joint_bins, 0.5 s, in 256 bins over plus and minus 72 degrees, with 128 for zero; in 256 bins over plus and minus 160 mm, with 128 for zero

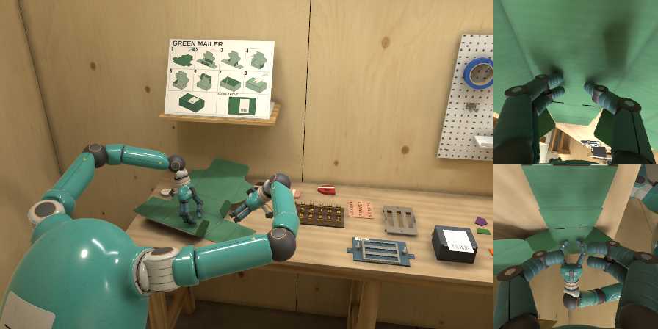R joints 104 81 -65 86 -43 75 24, 552 -190 927, -7 71 -70, -100 -7 3, 30, tips 0 -24 130, 12 23 130, -12 23 130. L joints 129 50 -96 85 -59 62 55, 557 4 840, -6 -35 -93, 100 0 -6, 30, tips 0 21 143, 12 -26 144, -12 -25 146. Torso joints 340. Base. Camera -609 -904 1863, 76 44 -47, 49 -87 -2

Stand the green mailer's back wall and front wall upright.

128 128 128 128 128 128 128 255 128 67 126 128 187 129 128 187 130 128 128 128 128 128 128 128 72 128 128 128 128 128 128 128 127 128 128 128 128 128
